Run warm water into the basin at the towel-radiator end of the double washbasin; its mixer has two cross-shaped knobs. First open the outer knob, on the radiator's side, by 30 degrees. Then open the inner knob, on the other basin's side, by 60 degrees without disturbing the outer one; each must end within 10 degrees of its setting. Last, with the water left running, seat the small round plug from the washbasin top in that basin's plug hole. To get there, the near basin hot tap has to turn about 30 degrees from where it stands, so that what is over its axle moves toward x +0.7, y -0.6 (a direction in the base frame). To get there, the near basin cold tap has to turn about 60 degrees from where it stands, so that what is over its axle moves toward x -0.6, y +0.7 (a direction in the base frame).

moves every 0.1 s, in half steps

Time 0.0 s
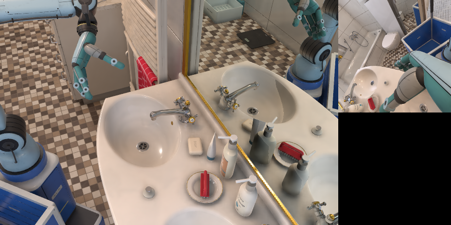C545 R450658447569550447428542445114t518487647i525624648m505625649r485625645l467623622e329622463

hold
Rt508504502i500504499m500501500
Rt544531501i502518492m500511498r500505499l500501500
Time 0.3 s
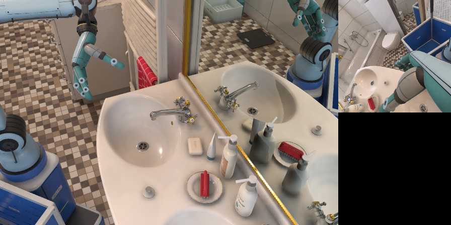C545 R450658447569550447428542445114t520488647i525625648m505625649r485625645l467623622e329622463

Rt568567484i504534480m500527495r498514495l497505497
Rt558596460i506539471m500540486r496534483l492512492
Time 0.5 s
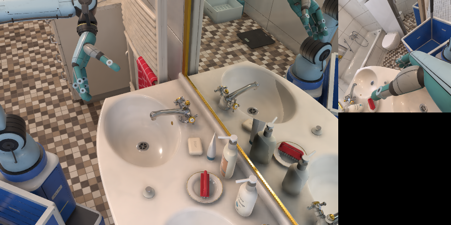C545 R450658447569550447428542445105t564518647i527642640m505638647r485631643l466624622e329622463

Rt510600445i505527477m501542476r495538476l488519484
Rt478571458m501523484r497522485l489519481
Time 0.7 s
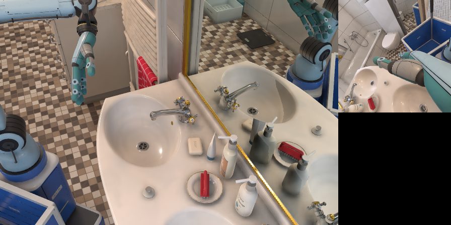C545 R450658447569550447428542445060t593588610i531663624m505668635r481659629l459635614e329622463

Rt479532481i501506494m500511490r498511489l495507493
Rt489508496i499501499m500502498r499506493l498502497
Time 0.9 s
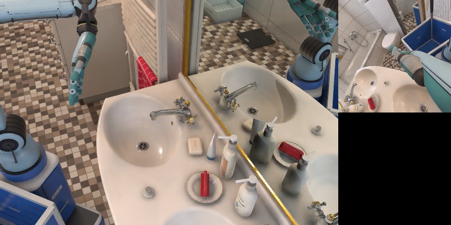C545 R450658447569550447428542445035t573620590i532667620m505677626r480667622l453645604e329622463

Rt497490509i491473521m499478514r500492506l500497503
Rt491474514i488431534m499414520r503437525l503470518
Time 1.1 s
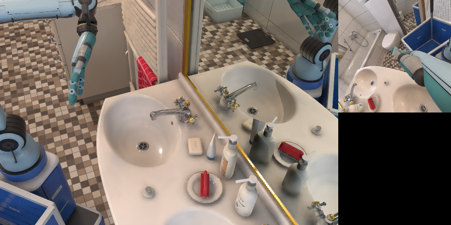C545 R450658447569550447428542445031t570618594i528661626m505673630r479668620l454641607e329622463

Rt479458512i491404525m501382480r507390499l513425509
Rt464450498i497426507m503409446r508399450l518411472
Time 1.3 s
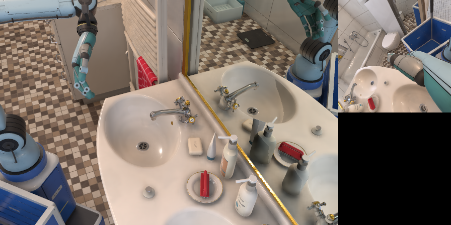C545 R450658447569550447428542445000t559595605i519601653m505589642r483600641l460605625e329622463

Rt468460492i501462497m502463448r505448439l513442447
Rt479475493l509482461
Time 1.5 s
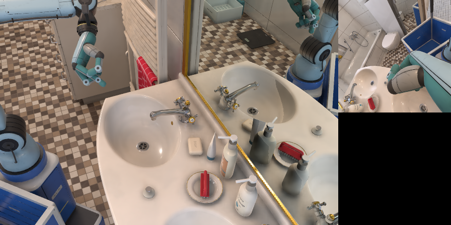C545 R450658447569550447428542445000t536564601i520562650m507552595r488548590l471547588e329622463

Rt491491497i501496499
Rt496498497m500500497r500500497l501500495
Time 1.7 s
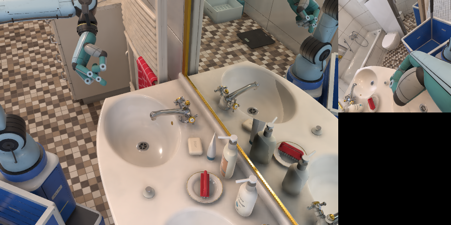C545 R450658447569550447428542445000t528554599i520561649m507552590r488548581l474546575e329622463

R507506504499496502500t498499498i500496499r500500498
R519516512496488505500
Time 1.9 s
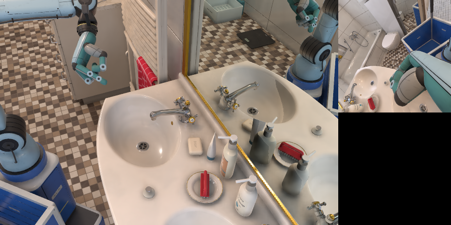C545 R450658447569550447428542445000t527553598i520558649m507552588r488548579l474546572e329622463

R535532523493480508500t498499498
R551544533490470512500
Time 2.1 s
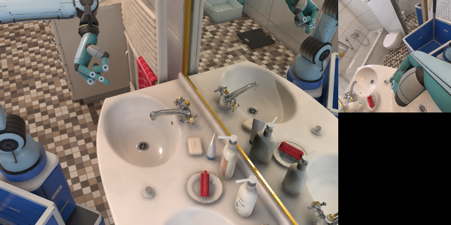C545 R452660449570550450429540441000t526553597i520557648m507552588r488548579l474546571e331622463

R563554541487464515500
R570560545486458517500
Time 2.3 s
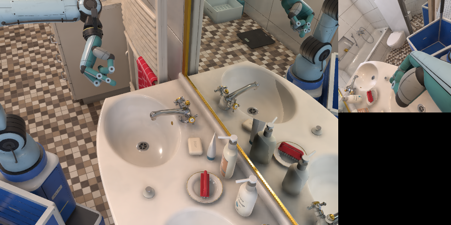C545 R457664452573552454434535434000t525552596i520557648m507552588r488548579l474546571e333622464

R573564548486456519500
R575564549486456519500
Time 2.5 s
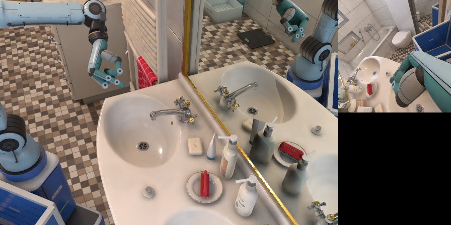C545 R463669456575554461440529426000t525552596i520557648m507552588r488548579l474546571e336622465

R575564549486456519500
R575564549486456519500
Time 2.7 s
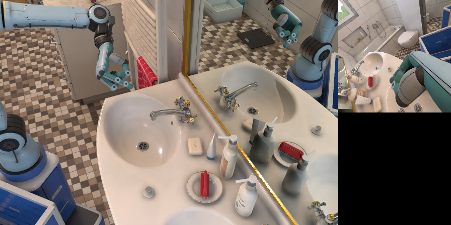C545 R469674460576556467448523418000t525552596i520557648m507552588r488548579l474546571e340622466

R575564549486454519500
R577564549486454519500
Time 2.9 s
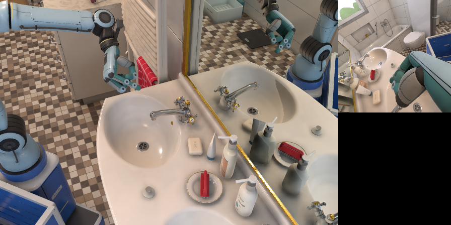C545 R475679464576559474457517412000t525552596i520557648m507552588r488548579l474546571e343623468

R577564549486454517500
R577566549486456517500
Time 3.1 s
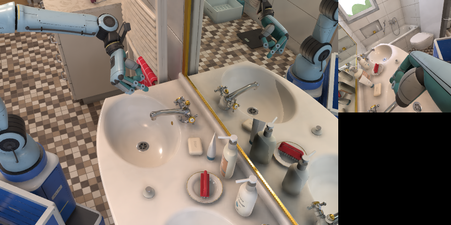C545 R481684468576562481467512406000t525552596i520557648m507552588r488548579l474546571e347623469

R579566550486456517500
R581568550488456519500
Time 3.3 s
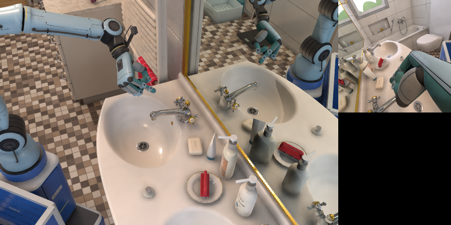C545 R487690472575565487478507403000t525552596i520557648m507552588r488548579l474546571e351624471

R583570551486454519500
R579572550486454519500
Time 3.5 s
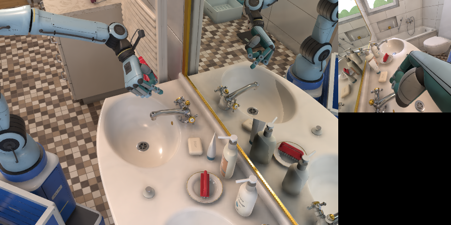C545 R493695476572569494489502401000t525552596i520557648m507552588r488548579l474546571e356624473

R574570546486456517500
R567568540488456517500
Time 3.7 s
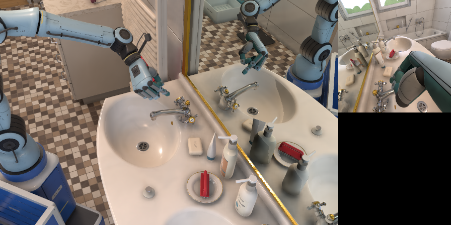C545 R499701480569572499501498400000t525552596i520557648m507552588r488548579l474546571e361626474

R560566536489458515500
R555564532489462515500
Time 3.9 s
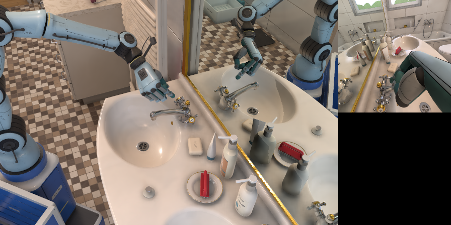C545 R504706484565576505513495401000t525552596i520557648m507552588r488548579l474546571e365627476

R545558529489466513500
R537548522491474510500
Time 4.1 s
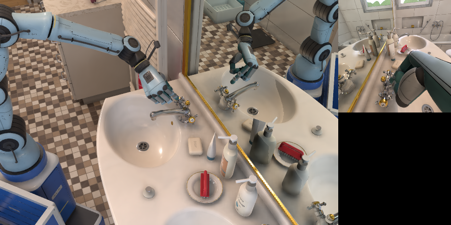C545 R508712486561579508522493403000t525552596i520557648m507552588r488548579l474546571e369628477

R525532514494482506500
R514518509
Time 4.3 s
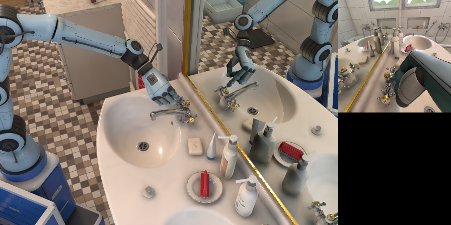C545 R510715488559580510528491405000t525552596i520557648m507552588r488548579l474546571e372629477

hold
R502502501500498500500
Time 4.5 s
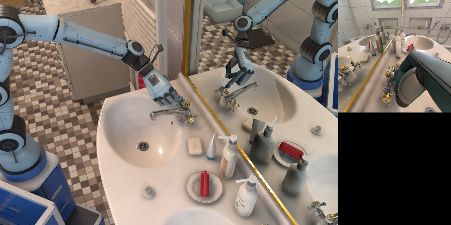C545 R511716488558581511530491405000t525552596i520557648m507552588r488548579l474546571e372629477

hold
hold
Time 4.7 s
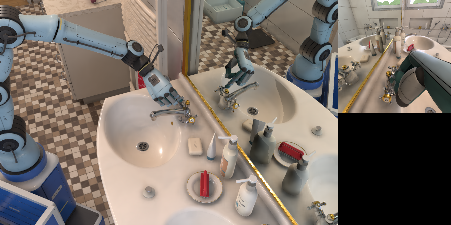C545 R511716488558581511530491405000t525552596i520557648m507552588r488548579l474546571e372629477

R499500502
R496506511
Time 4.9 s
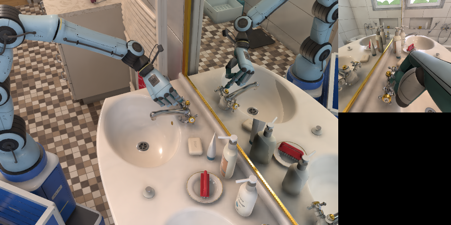C545 R511716488558581511531491405000t525552596i520557648m507552588r488548579l474546571e372629477

R495512524
R497516529500498500500
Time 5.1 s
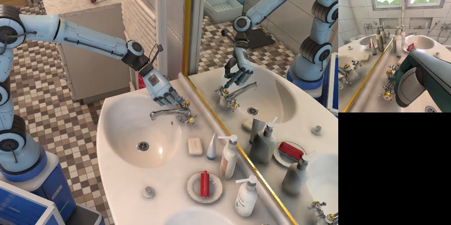C545 R511717490558581511531491405000t525552596i520557648m507552588r488548579l474546571e372629478

R500514527
R506512521
